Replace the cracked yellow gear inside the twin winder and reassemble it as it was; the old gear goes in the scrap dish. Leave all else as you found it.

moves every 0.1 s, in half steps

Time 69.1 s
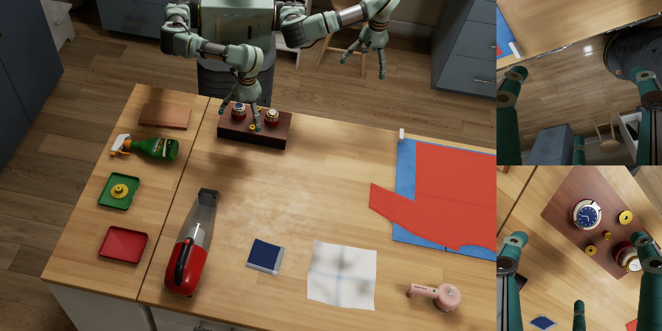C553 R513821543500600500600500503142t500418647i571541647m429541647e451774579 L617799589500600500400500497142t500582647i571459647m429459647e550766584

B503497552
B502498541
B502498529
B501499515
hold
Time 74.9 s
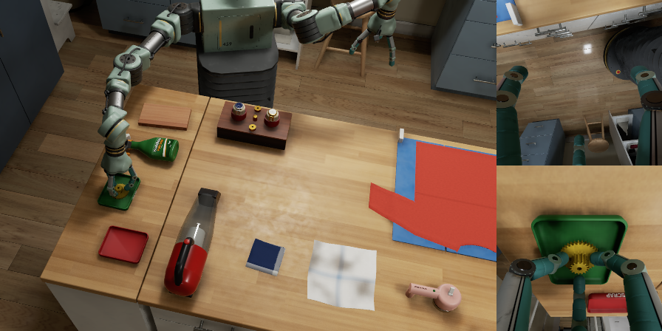C553 R408853484494596474573487433035t500475647i522513646m478513646e411801570 L624799601500600500401500486142t500582647i571459647m429459647e560766590

R503498506500498500500t500504500i497498500m503498500 L497486505516506489500t500496500i496502500m504502500
Rt500505500i496498500m504498500 L489470506537512478500t500488500i489506500m511506500
Rt500505500i496498500m504498500 L472444505567520465500t500488500i490506500m510506500
Rt500505500i496498500m504498500 L457426499586522457500t500490500i491506500m509506500
Rt500505500i496498500m504498500 L444414491602516453500t500494500i491506500m509506500
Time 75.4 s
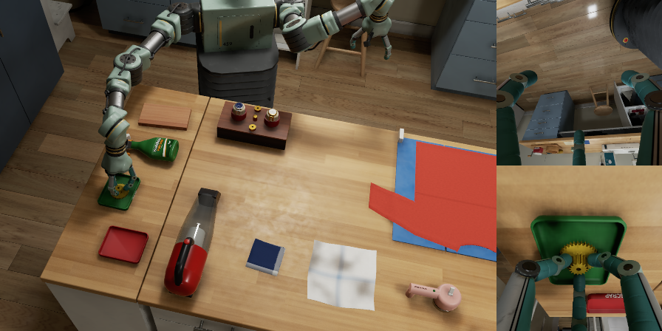C553 R408853484494596474574487434026t500480647i518511646m482511647e411801570 L621792602516595526402517496124t500570647i561465647m439465647e551775586

R501496504t500505500i496497500m504497500 L437412484606506454500t500495500i490505500m510505500e423590474
Rt500499500i500499500m504497500 L437410488607490458500t500495500i490505500m510505500e465602471
R503490506t500507497i491495496m508495496 L442412493603472461500t500494500i490505500m510505500e517618469
R503468508t500514492i482490489m517490489 L450420502596450466500t500492500i490506500m510506500e562618471
R506440511500498500500t500520489i475486484m523487484 L455430508588432467500t500492500i490506500m510506500
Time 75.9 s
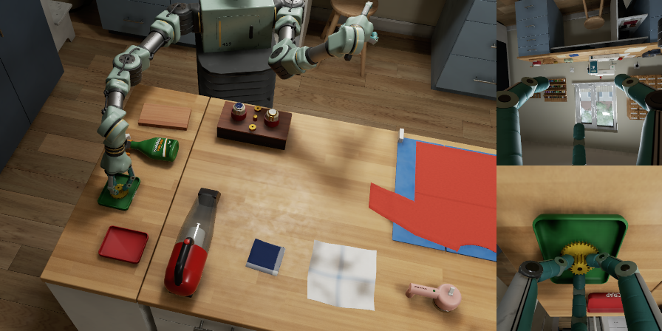C553 R408852484494597474574487434018t500484646i516509647m486508646e411800570 L606769601533530589412544518092t500559647i545474647m455474647e545798579

R512408524502494502500i476486484m521488486 L459442511574416469500t500491500i492505500m508505500
R520392545508490501500m520489487 L461456509563406467500t500492500i496503500m504503500
R528396568510488500500t500513494i483489490m514493493 L462476500549398467500t500492500i497502500m503502500e665570515
R534412584512486500500i482488489m514493492 L464494492537398467500i499500500m501500500e690580535
R534440582510490500500t500515492i480487487m517492490 L472510488521414470500t500496499i492504498m508504498e691570551
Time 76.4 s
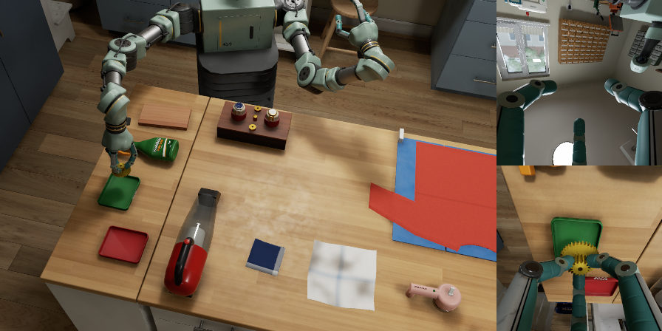C553 R412831494495598479578490439017t500484646i516509646m486507645e406787576 L594759600465484592425563483072t500547647i537479647m463479647e574814580

R528462568508492501500t500517491i477486485m519490488 L480520487508434474500t500498500i499500500m501500500e682554571
R524476557506494499500t500518490i476485484m520490487 L484524488500448478500t500495499i495503499m505503499e666536584
R519480552504494499500m520490488 L484528488501452480500t500497500i503499500m497499500e639522580
R520480549504494499500 L482528489499456480500e612508575
R520482549504494499500 L478532487492460477500e605488580
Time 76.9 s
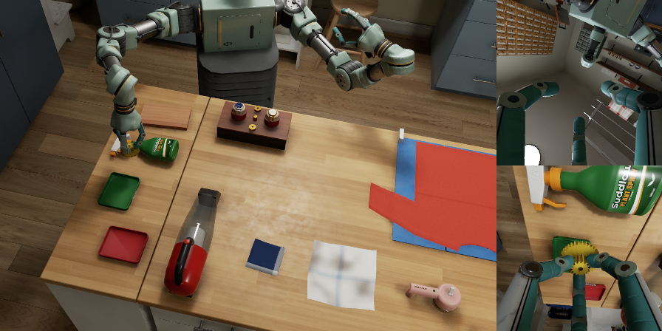C553 R418824507496598483582493443017t500484646i516509646m487507645e398782583 L589765595427490568451576458065t500542646i535480646m465480646e608822595

R520486549506494499500 L477540486488464474500e604470586
R521486551506494499500 L479546485483468472500e589462583
R521488551 L479552483483470470500e564468566
R521488555504494499500 L474558480476472467500e547466553
R529486574506492501500 L459580472460478452500e535456543
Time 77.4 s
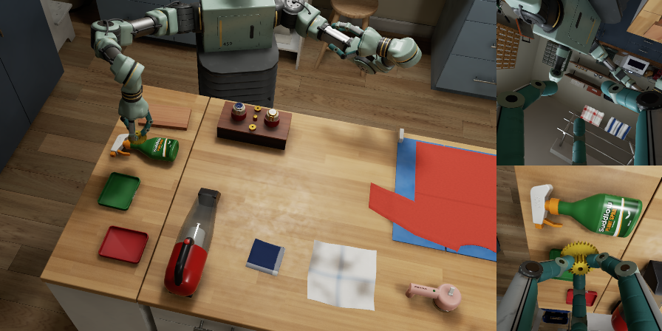C553 R423822518497599486584495446017t500484646i516509646m487507645e392781587 L584776590413515547480577439067t500542646i536479646m464480646e626816612

R538486597510488500500 L444604467443486437500e529440538
R547486614510488498500 L438614466429506427500e514424522
R548490620510486498500i476484483m519491488 L442608469422526424500e502412514
R551492621512486498500 L451592472424544423500e488398504
R551496621512486498500 L461578474429554425500e479402497
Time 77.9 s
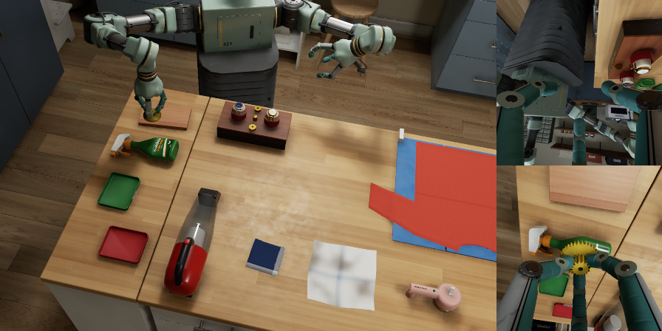C553 R433820542498600492589498454017t500484646i516509646m487508645e386779594 L573802582441576527505537407067t500542646i536480646m464480646e629799617

R550498619512486498500 L474562476433562426500
R547498614510488498500 L484548478440566429500
R540498595508490497500 L495530483453560439500
R530496570508492497500 L500516488468548453500
R519496539t501518490i476484483m518491489 L503506493481528473500
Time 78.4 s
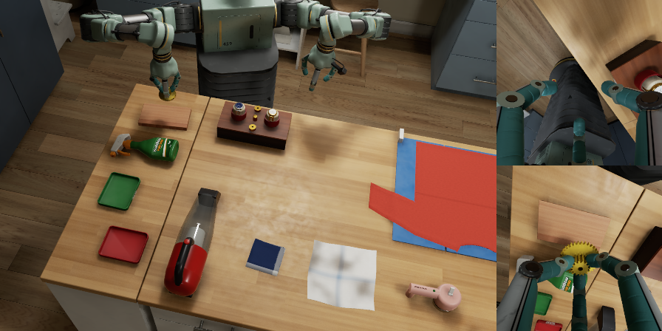C553 R443820565500600499593500462017t500484646i516509646m487508645e383780597 L571813576495600504468502405067t500542646i536480646m464479646e623782616

hold
R503498506
L500498502500500500500
hold
hold
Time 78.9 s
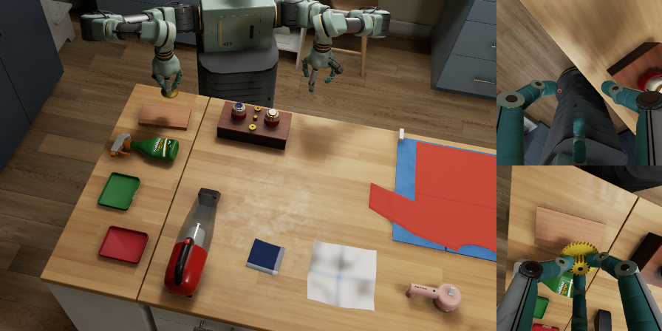C553 R444820567500600500593500463017t500484646i516508646m487508645e383780597 L571814575500600500463500407067t500542646i536480646m464479646e622781616

R500498502
R500498500 L499498504
R500498498 L499496506
hold
Rt501518490m518491490
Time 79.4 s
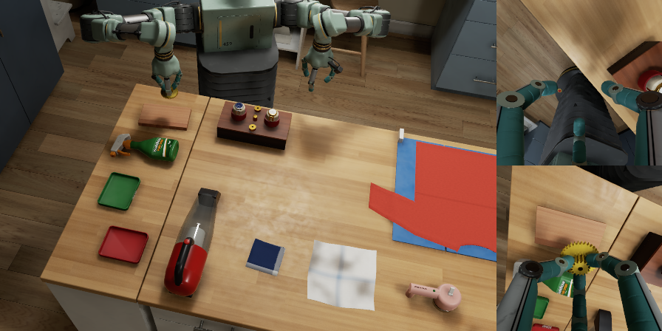C553 R444820567500600500593500463017t500484646i516508646m487508645e383780597 L571813576500600500463500407067t500542646i536480646m464479646e622781616

Rt501518490
Rt501518490 L500498502
Rt501518490m518491490
Rt501518491 B500503496
Rt501518491i475485482 B501512484
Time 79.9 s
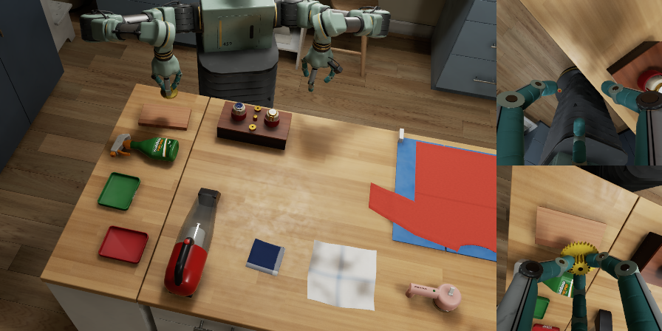C553 R443820567500600500593500462017t500485646i516508646m487508645e383780597 L571813575500600500462500407067t500542646i536480646m464479646e622781615

Rt501518491 B503524467
R509496503t501517490 B505536450
Rt501518491 B507544439
Rt501518490 B508549433
Rt501517491 B508549433
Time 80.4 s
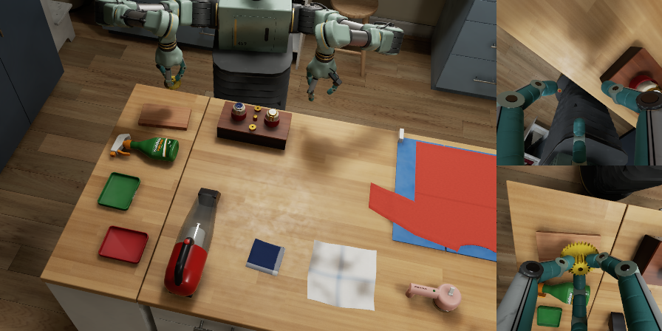C553 R446820579500600500583500444017t500485646i516509646m487508645e391780618 L572813562500600500445500417067t500542646i536480646m464479646e629781594

Rt501517490m518491490 B507545437
Rt501517490 B506538446
Rt502518490 B504528461
Rt502517491 B502515478
Rt502517491
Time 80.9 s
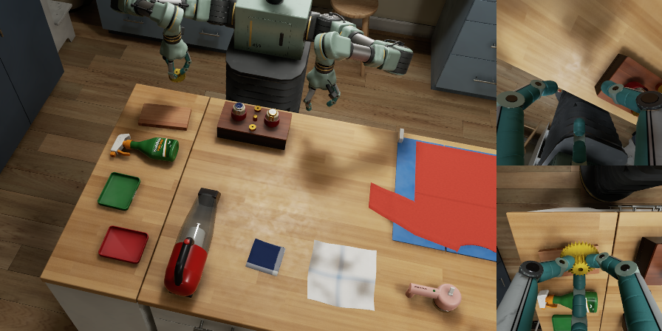C553 R448820587500600500574500433017t500485646i516509646m486508646e401780637 L571814551500600500433500426067t500542646i536480646m464479646e631781571

Rt502517491
Rt502517491m518492490
Rt502517491
Rt502517491
Rt502517491
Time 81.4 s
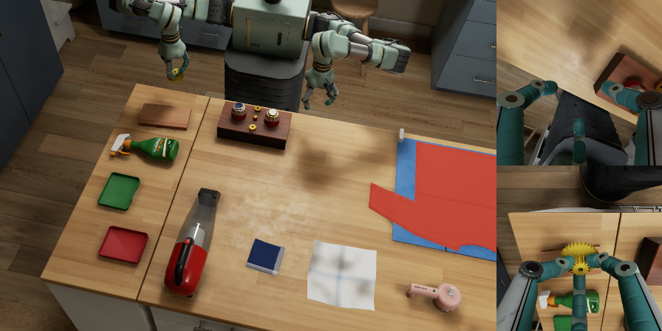C553 R447820588500600500574500433017t500485646i516509646m486508646e401780637 L570813552500600500433500426067t500542646i536480646m464479646e631781572

Rt502517491
Rt502517491
Rt502517491
Rt502517491
Rt502517491
Rt502517491
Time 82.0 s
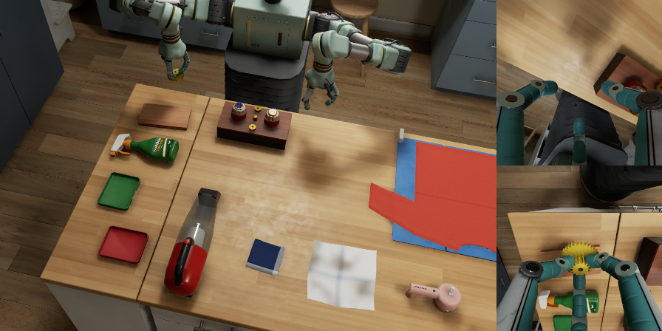C553 R447820588500600500574500433017t500485646i516509646m486508646e401780637 L570813552500600500433500426067t500542646i536480646m464479646e632781572

R511498492t502517491 L490498502
R528498473496500501500t502517491i475485482 L468498501
R550500449494500501500t502517491 L440498502
R569506428492500501500t502517491m517492491 L417498500
R580522418490500502500t502517491 L401500500
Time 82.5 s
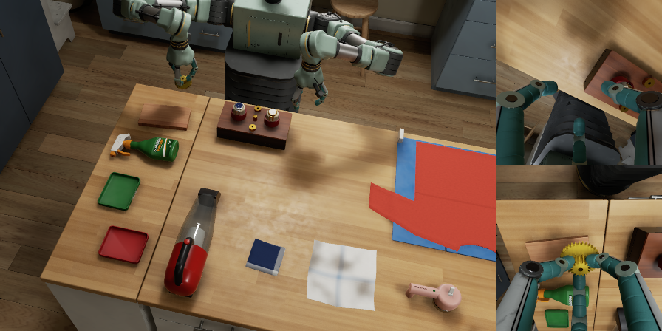C553 R455820580500600497574498433017t500485646i515509646m486508646e406779628 L561813552500600500433500426067t500542646i536480646m464479646e624780568

R580544420488500502500t502517491 L392504500
R570568434488500500500t502517491 L395512501
R554590448488500500500t502517491m518492490 L403520504
R537606465488500500500t502517491 L423530503
R523612480490500502500t502517491 L450534502
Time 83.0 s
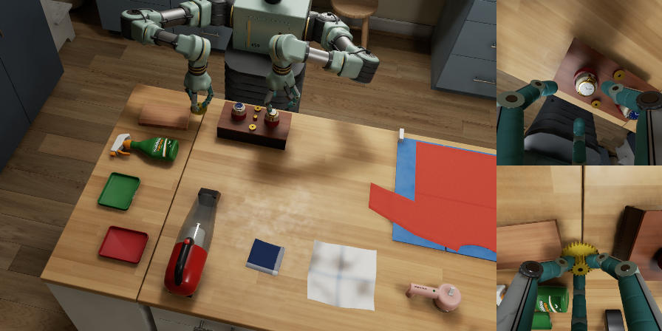C553 R469837564498599489574494433017t500485646i515509646m486508646e413787612 L538817551501600500433500426067t500542646i536480646m464480646e603781561

R512600490492500501500t502517491 L474528502
R508576497494500501500t502517491 L492516503
R502548502t502517491
R501522504t502516491m518493490
Rt502516491
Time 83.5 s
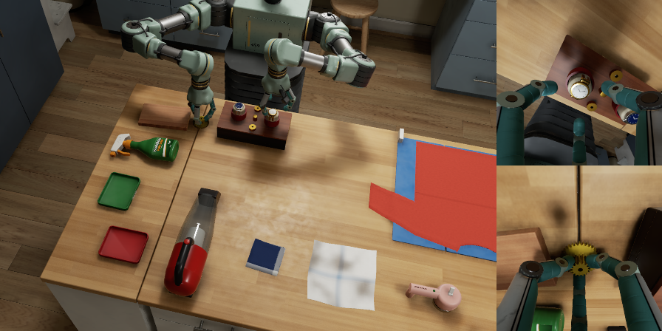C553 R470853563498599485574492433017t500485646i515509646m486508646e412798609 L535821552500600500433500426067t500542646i536480646m464479646e601784559

Rt502516492i475484482
Rt502516492
Rt502516491
Rt502517491
Rt502517491
Rt502517491 L502498502
Rt502517491
Rt502517491
Rt502517491
Rt502517491
Rt502517492
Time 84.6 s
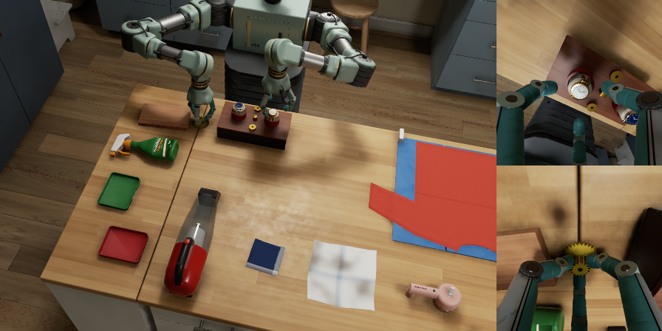C553 R470853563498599485574492433017t500485646i515509646m486508646e412798609 L535821551500600500433500426067t500542646i536480646m464479646e601784559

Rt502517492 L502500502
Rt502517491 L500512502e495520493
Rt502517491 L500530502
Rt502517491m518493491 L501546504
Rt502517491 L503556504
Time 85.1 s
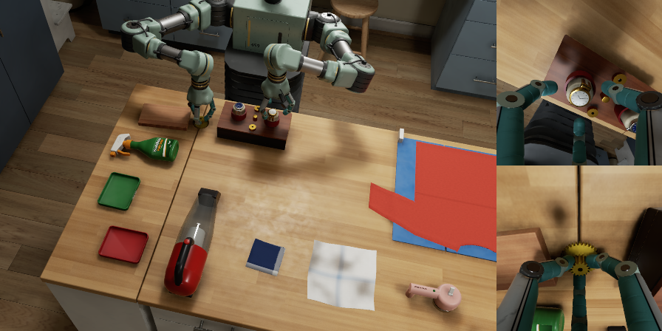C553 R470853563498599485574492433017t500485646i515509646m486508646e412798609 L535827551500600500433500426067t500542646i536480646m464479646e601789558

Rt502517491 L503556504
Rt502517491 L500548502
Rt502516491i475483481 L500530502
Rt502516491
Rt502516491
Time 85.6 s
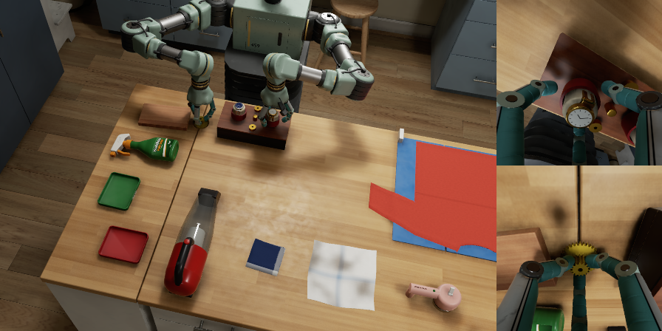C553 R470853563498599485574492433017t500485646i515509646m486509646e412798609 L535835551500600500433500426067t500542646i536480646m464479646e602796556

Rt502516491
Rt502516491
Rt501512494i481487487m514494493 Lt500496500i497502500m503501500
Rt500504498i493495496m505498498 L502498502500498500500t500495500i496502500m504502500
R502496502500498500500t500499500i501500500m499500500 Lt500495500i496502501m504502501
Rt500498500i501501500m498501500 Lt500495500i496502500m504502500
Rt500497500i502501500m497502500 Lt500495500i496502500m504502500
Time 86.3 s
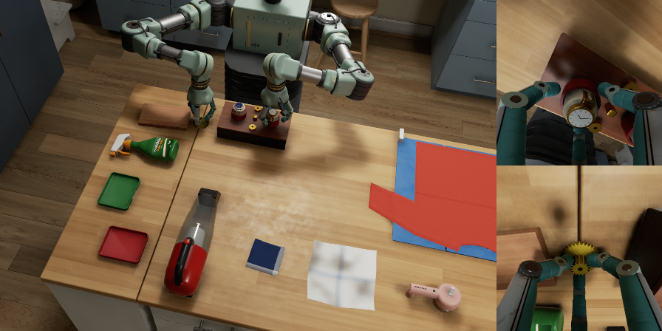C553 R470853563498599485575492434021t500482646i517510646m484509647e412798609 L535836551500600500434500425057t500536647i532482647m468481647e602796556

R500494502t500497500i503502500m497502500 Lt500495500i496502500m504502500
R500486502500498500500t500488500i510506500m490506500 Lt500501500i496502500m504502500
R500462502502490502500t500480500i517510500m483509500 Lt500501500i496502500m499500500
R502434502507476503500t500481500i515509500m483510500 Lt500494498i494503498m506504498
R502404500515452504500t500488500i510506500 Lt500481494i480511492m520512492
